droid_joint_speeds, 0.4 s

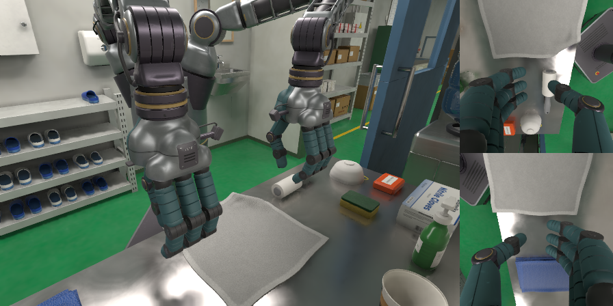R joints -32 77 -11 51 -8 62 -12, 788 236 139, 0 0 -100, 71 71 0, 50, tips 0 -40 232, 37 38 235, 0 38 234, -37 38 234. L joints 84 51 71 115 -79 67 70, 502 516 141, -1 0 -100, -70 -71 1, 53, tips 0 44 231, 37 -37 234, 0 -37 234, -37 -37 234. Torso joints 218. Camera 1198 377 493, -91 -7 -42, -8 100 1

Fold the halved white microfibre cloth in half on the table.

[-0.03, 0.00, 0.00, 0.05, 0.00, -0.04, 0.03, 0.75, 0.000, 0.000, 0.000, 0.000, 0.000, 0.000, 0.000, 0.000, 0.000, 0.000, 0.000, 0.000, -0.08, 0.04, -0.03, -0.03, -0.02, 0.02, 0.05, 0.76, 0.000, -0.012, 0.000, 0.000, -0.001, 0.001, 0.000, -0.001, 0.001, 0.000, 0.003, -0.001, 0.000]
